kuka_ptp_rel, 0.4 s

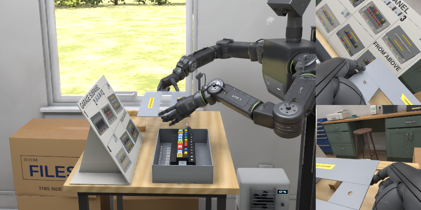R joints 79 74 -89 115 69 -27 80, 543 -213 117, 14 73 -67, 98 -20 -2, 53, tips 14 -6 103, 14 82 106, 5 36 62, -9 34 56, -18 32 50. L joints 56 51 -61 119 28 -55 146, 582 102 146, 47 -82 -33, -75 -57 34, 81, tips 13 11 103, 19 -100 99, -1 -93 104, -12 -97 100, -33 -94 81. Torso joints 650. Base. Camera 861 1698 619, -14 -95 -27, -99 15 -1

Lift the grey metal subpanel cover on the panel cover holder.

R: PTP_REL {A1 -2.04, A2 4.28, A3 1.36, A4 -9.57, A5 28.97, A6 0.15, A7 -32.50}
R: GRIP(53.8)
R: SET_index({index_x -1.2, index_y -0.9, index_z -0.4})
L: PTP_REL {A1 1.61, A2 -13.10, A3 -3.29, A4 -5.25, A5 -6.60, A6 -6.57, A7 2.80}
L: GRIP(77.8)
L: SET_middle({middle_x 4.0, middle_y 7.1, middle_z 1.6})
